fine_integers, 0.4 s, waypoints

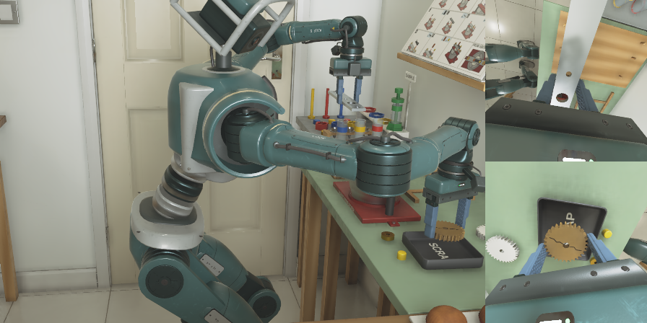R 467 -300 63, 0 1 -100, -95 -30 0, 78. L 431 242 219, 0 0 -100, 100 -3 0, 39. Base. Camera -144 -1285 579, 16 93 -33, 99 -17 1
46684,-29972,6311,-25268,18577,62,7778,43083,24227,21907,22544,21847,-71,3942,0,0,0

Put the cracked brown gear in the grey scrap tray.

46246,-30447,3764,-25266,18579,65,6780,43069,24229,21975,22539,21854,-60,2953,-11,5,0
